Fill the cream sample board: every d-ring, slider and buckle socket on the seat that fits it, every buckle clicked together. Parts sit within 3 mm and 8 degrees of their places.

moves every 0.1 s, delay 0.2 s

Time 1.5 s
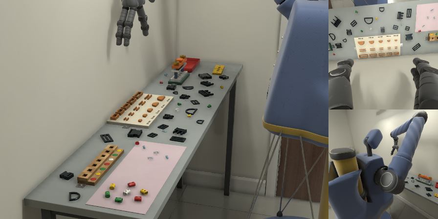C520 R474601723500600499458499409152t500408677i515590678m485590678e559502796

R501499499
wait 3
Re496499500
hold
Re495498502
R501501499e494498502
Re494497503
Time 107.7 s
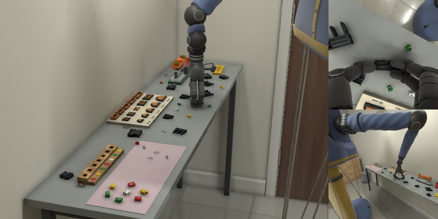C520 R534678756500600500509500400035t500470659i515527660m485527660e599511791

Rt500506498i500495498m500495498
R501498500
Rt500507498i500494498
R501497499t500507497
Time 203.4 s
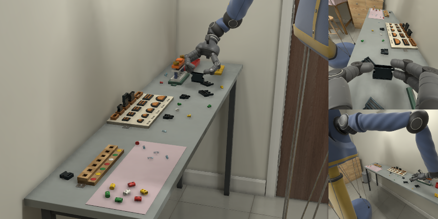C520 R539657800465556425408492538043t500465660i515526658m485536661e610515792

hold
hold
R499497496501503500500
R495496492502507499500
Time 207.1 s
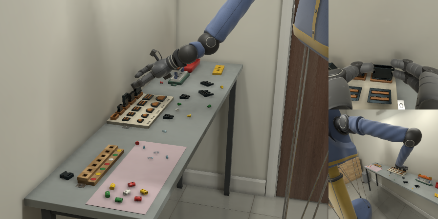C520 R471659765419552527526491596043t500465660i515526658m485535661e609536788

R508502496504499516500
R511503497503500518500
R511503499500500515500
R507502500499500510500
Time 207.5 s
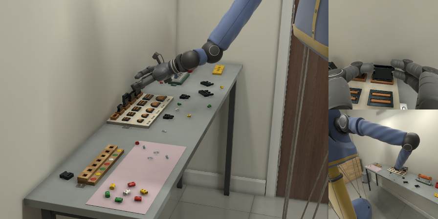C520 R472660765413542527526492596043t500465659i515526658m485536661e611545786

hold
hold
R501498499
hold
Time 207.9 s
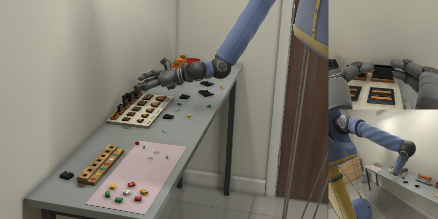C520 R474661765408529526527497596043t500465660i515526658m485536661e615555782

R502499499
R501500499t500505499m500489496
R501501499t500502500m500495499
R501501499t500500501m500500501
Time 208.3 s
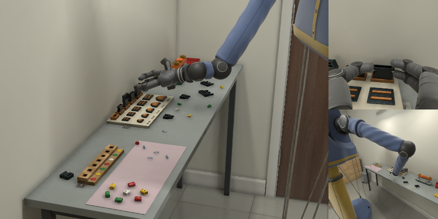C520 R474661765408528527527497596043t500465660i515526658m485536661e615555782

R501500499t500499502i500502500m500503503
Rt500498504i500504500m500504505
R505496498t500495507i500508503m500505507
R512492496t500497503i500511508m500502503
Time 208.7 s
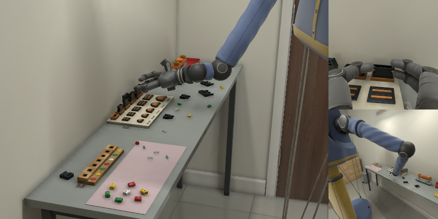C520 R474662765408528527527497596044t500465661i515526658m485536662e615556782

R526485492m500500501
R542478487t500499499
R550480484i500502502
R552487484
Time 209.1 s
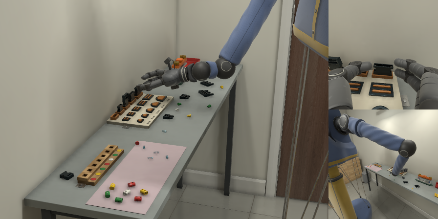C520 R480659763408529527527497596055t500461666i515537665m485540667e617552783

R540493487
R524497492
R511499496
hold
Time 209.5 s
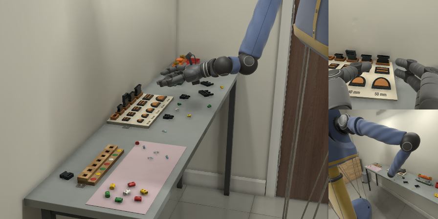C520 R500653757408529526527497596057t500460665i515539667m485540667e621543787

R501499499
hold
hold
B503504494
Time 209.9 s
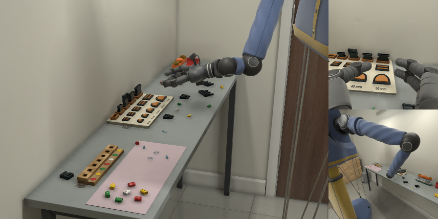C520 R503654756408528527527497596057t500460665i515539667m485540667e622543786

B511512483
B519522470
B527531457
B534538447
